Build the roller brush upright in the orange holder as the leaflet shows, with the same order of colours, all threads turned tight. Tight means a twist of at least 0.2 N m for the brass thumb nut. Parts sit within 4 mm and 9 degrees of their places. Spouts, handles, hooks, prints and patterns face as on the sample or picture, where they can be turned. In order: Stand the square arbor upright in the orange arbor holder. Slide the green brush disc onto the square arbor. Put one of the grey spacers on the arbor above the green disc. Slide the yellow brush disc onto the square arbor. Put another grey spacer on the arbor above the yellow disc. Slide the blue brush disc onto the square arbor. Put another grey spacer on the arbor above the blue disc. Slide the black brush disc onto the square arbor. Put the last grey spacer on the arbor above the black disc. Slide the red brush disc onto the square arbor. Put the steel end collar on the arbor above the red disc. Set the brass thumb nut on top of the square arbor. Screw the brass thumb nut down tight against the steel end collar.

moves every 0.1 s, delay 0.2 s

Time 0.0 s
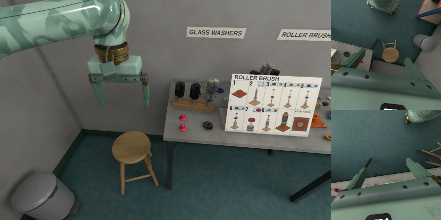C542 R656587287501600500400501506110e637533218 L472568330500600500400500506110e406523300 E503541

hold
E490499
E466496
E433491
E401487
E381485
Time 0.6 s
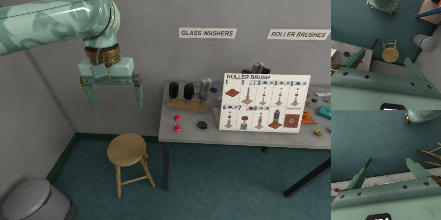C541 R648587305501600500400501494110e637533234 L460568326500600500400500495110e398523288 E496541

E376484
E387486
E414489
hold
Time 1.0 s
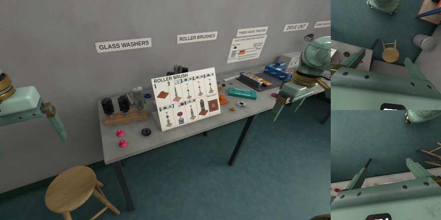C537 R599589362501600500413501451110e621535293 L421570298500600500412500452110e382524238 E470537

hold
hold
hold
hold
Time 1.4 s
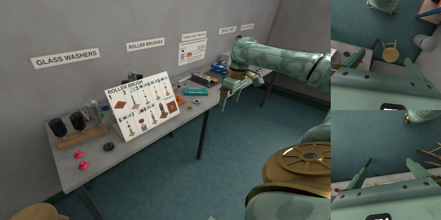C536 R566589381501600500426501432110e603535319 L407570278500600500426500433110e383525210 E457536

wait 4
L499500502502499500500
L497501505503499501500
R500499499 L496502507505499501500e499500497
L495503510507498501500
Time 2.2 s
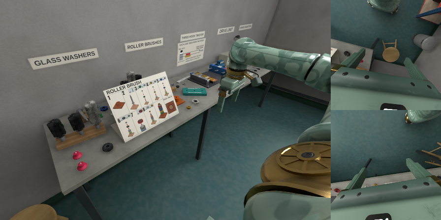C536 R565590381501600500427501432110e602535319 L406570279499600502427501432110e383526210 E457536

L493502512508497502500
L492502515509497503500e498503496
L490501518512498503500e498501495
L488500520514498504500e497504495
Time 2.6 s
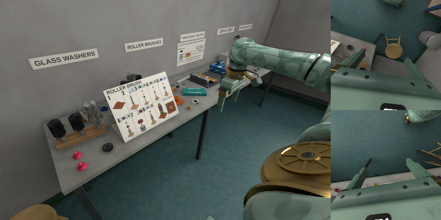C536 R565590381501600500427501432110e602535319 L404572284497599511429506430110e382527209 E457536

L487498522515499504500e497504495
Re500500500 L485496524517500505500e497505493
L484493527519500506500e497506492
L484490528521502507500e497507493
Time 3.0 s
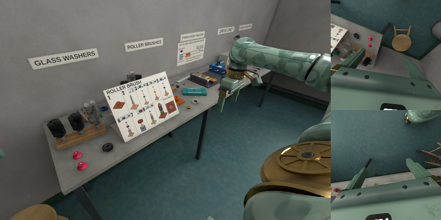C536 R565589381501600500427501432110e602535319 L399571293492595531430517431110e381528207 E457536

L483485529522504509500e497507492
L484481529523505510500e496509490
L486476528525507512500e496509489
L489472525525509514500e496509488
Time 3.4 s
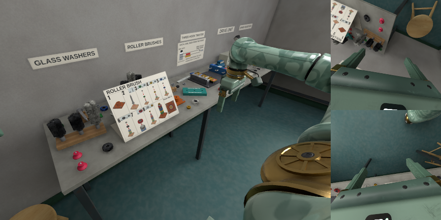C536 R565589381501600500427501432110e602535319 L392567306484579559425528441110e380530204 E457536

L494467523525512516500e497507489
L499465519525514518500e497509489
L506464514525516520500e497509488
L512464508524518522500e497508486
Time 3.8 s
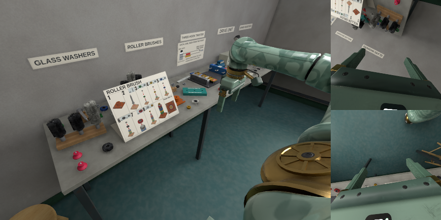C536 R565589381501600500427501432110e602535319 L388554316481549585411529464110e379533200 E457536

L517466502522519524500e498507488
L522470495520519528500e498507487
L525475489517519531500e498508486
L527482483515518533500e498508483
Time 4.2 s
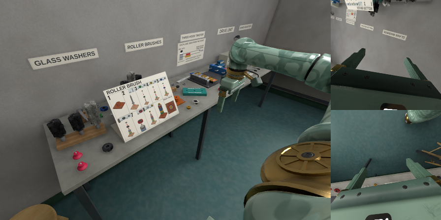C536 R565590381501600500427501432110e602535319 L394540319497513599400503496110e378536195 E457536

L529488480514517535500e499505484
L531497477512517537500
L531506475510517537500
L529515473508517537500e500506484
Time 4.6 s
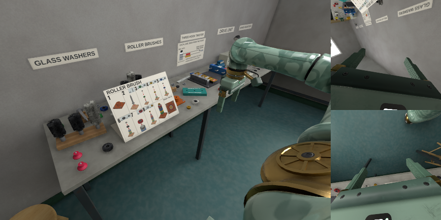C536 R565590381501600500427501432110e602535319 L407533311525495597418446519110e377539187 E457536

R500500500 L526523472505517538500e500504483
L521530472503516538500e501502485
L516535472501514538500e501503483
L510540472500513537500e502502486
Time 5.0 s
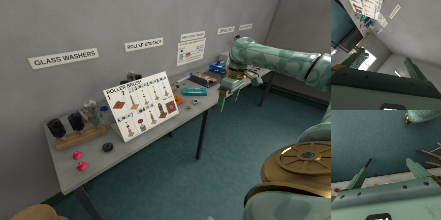C536 R565589381501600500427501432110e602535319 L418542299548508587466410527110e377540179 E457536

L503543473498512536500e502502486
L496543473496512535500e502502486
L488543474495510534500e502503485
L483540475494508533500e502501486
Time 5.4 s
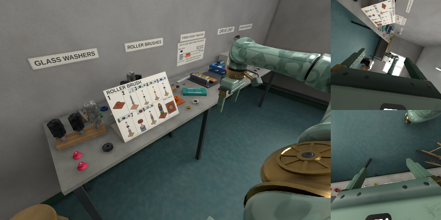C536 R565590381501600500427501432110e602535319 L420558288552533579516406529110e378541174 E457536

L478537476494506531500e503500488
L474533477493505529500e503500489
L472528478493504528500e503501491
L471525479493503526500e503502492
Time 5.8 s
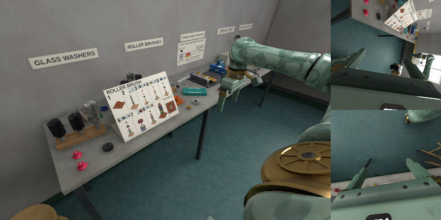C536 R565589381501600500427501432110e602536319 L412575277538561570561427531110e379542168 E457536

L470520480493502524500e503501492
L470516481493501522500e502500491
L472512482493500520500e502500493
L474508484494499518500e502501493
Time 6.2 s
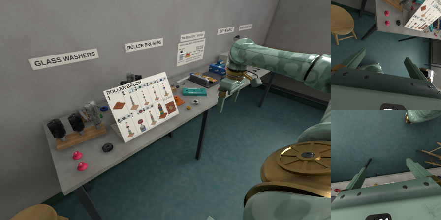C536 R565590381501600500427501432110e602535320 L397586268511579561586462534110e380543162 E457535

L476505486495499516500
L479505487495499513500
L482502489496499511500
L485501491497499509500
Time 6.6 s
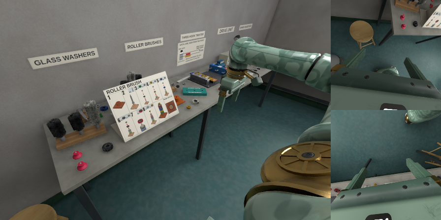C536 R565589381501600500427501432110e602535319 L387589261491584554592487537110e381543159 E457536

L489500493498499508500
L492500494498499506500
L495500496
hold
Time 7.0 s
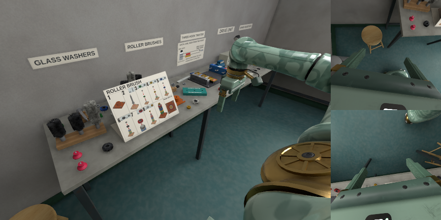C536 R565589381501600500427501432110e602535319 L382589258481584551592498538110e382542158 E457536

hold
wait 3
R499500501501500500500
R495502503502500501500
R490504506503501501500
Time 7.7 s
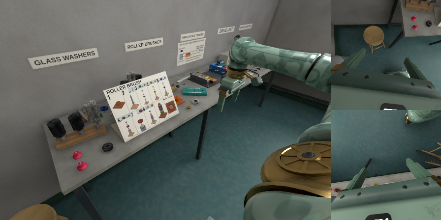C536 R565589381501600500427501432110e602535319 L381589258479584551592500538110e382542158 E457536

R486506510505501502500
R480507514507501503500
R475507517510501504500
R468506520512501505500
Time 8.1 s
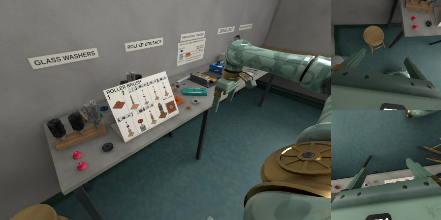C536 R560591385499600506426503433110e601537321 L381589258479584551592500538110e382542158 E457536

R461504523514500506500
R453501525516499507500
R444497526518497509500e484513515
R434490526520496512500e481510515 Le499503500
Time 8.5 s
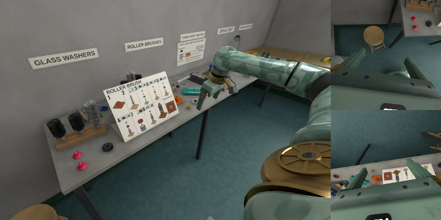C536 R542594395490596527425511435110e596543327 L381589258479584551592500538110e382542158 E457536

R425481523522493514500e479508516
R416471519524490516500e475509517
R410461512525487518500e473504517
R410452503527484518500e474500515
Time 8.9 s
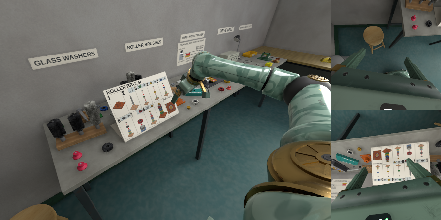C536 R511587406468579553429517432110e586548334 L381590258479584551592499538110e382544158 E457536

R418445496529482516500e475499513
R432445492531481512500e481498509
R449448493533481507500e487494506
R464453493535482502500e491494504
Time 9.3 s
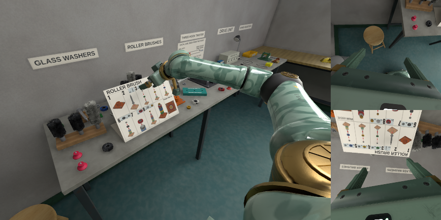C536 R479569406442548565441530425110e577548339 L381590258479584551592500538110e382544158 E457536

R473459490537482498500e496496502
R476465484538482495500e498495501
R477471478538481492500e498493501
R478479472537480490500e497493501
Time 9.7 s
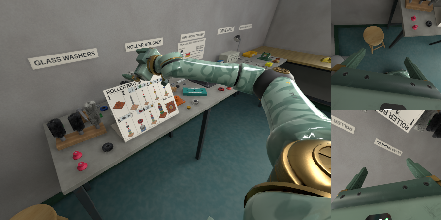C536 R463550402423514562461567437110e572546341 L381590258479584551592500538110e382543158 E457536

R479489468536479488500e497494501
R482499465535479485500e497494501
R485510465534479483500
R489518467533480482500
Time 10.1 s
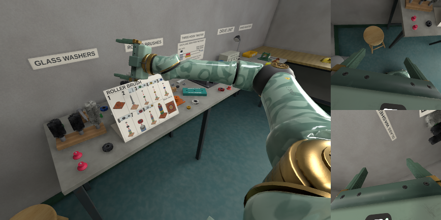C536 R453544389408500539489596475110e571543342 L381590258479584551592500538110e382543158 E457536

R494526470531481480500e498490500
R500531475529482478500e498494500
R506536482528483477500e499495500
R511539488527485476500e499494500
